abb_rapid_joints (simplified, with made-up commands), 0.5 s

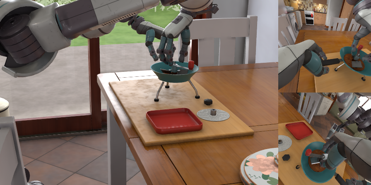R joints -23 139 54 92 138 -103 -136, 668 -262 939, 0 -1 -100, -100 6 0, 38, tips 21 29 153, 34 87 155, 9 88 155. L joints 102 34 -61 106 73 -58 53, 742 -98 902, -25 -56 -79, -91 41 0, 30, tips 21 -33 153, 30 -83 155, 6 -83 154. Torso joints 278. Camera -465 -1500 1406, 58 74 -34, 79 -61 1
T_ROB_R: MoveAbsJ [-23.4,138.7,54.2,92.3,137.8,-102.5,-135.7], v10, fine, tool0;
T_ROB_R: g_MoveTo 38.3;
T_ROB_R: Set_thumb [21.1,28.9,153.1];
T_ROB_R: Set_index [34.0,87.5,154.6];
T_ROB_R: Set_middle [9.1,87.8,154.7];
T_ROB_L: MoveAbsJ [101.9,33.8,-61.0,105.8,73.0,-58.1,53.2], v10, fine, tool0;
T_ROB_L: g_MoveTo 30.0;
T_ROB_L: Set_thumb [21.1,-32.5,153.0];
T_ROB_L: Set_index [30.0,-83.0,154.6];
T_ROB_L: Set_middle [5.9,-83.0,154.5];
Set_torso [278.0];

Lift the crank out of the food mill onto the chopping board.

T_ROB_R: MoveAbsJ [-24.9,138.5,53.9,92.6,137.0,-100.8,-136.2], v50, fine, tool0;
T_ROB_R: g_MoveTo 38.7;
T_ROB_R: Set_thumb [21.4,28.1,152.9];
T_ROB_R: Set_index [34.1,87.4,154.6];
T_ROB_R: Set_middle [9.0,88.5,154.3];
T_ROB_L: MoveAbsJ [101.9,33.7,-61.1,105.7,73.0,-58.0,53.2], v10, fine, tool0;
T_ROB_L: g_MoveTo 29.6;
T_ROB_L: Set_thumb [21.3,-33.3,153.0];
T_ROB_L: Set_index [30.0,-83.1,154.5];
T_ROB_L: Set_middle [5.9,-82.9,154.4];
